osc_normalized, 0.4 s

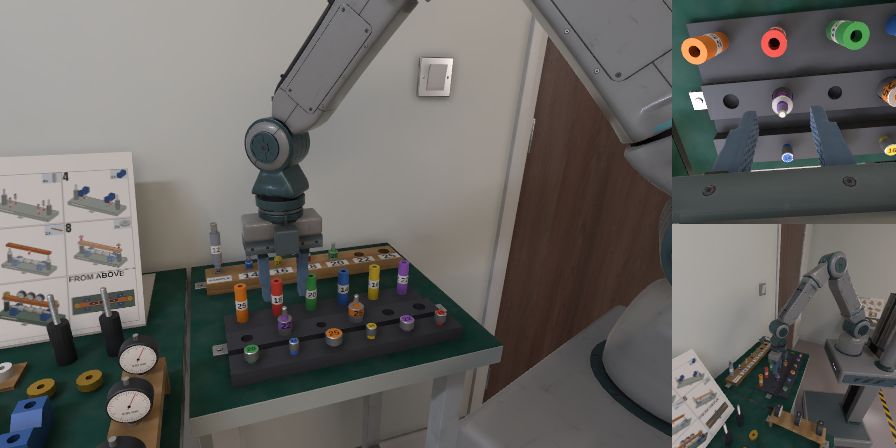R 494 215 81, 0 0 -100, -30 -95 0, 44. Base. Camera 12 471 392, 76 -55 -35, -59 -81 1

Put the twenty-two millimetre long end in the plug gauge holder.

[-0.013, 0.016, -0.045, 0.000, 0.000, 0.000, 0.21, 0.000, 0.000, 0.000]
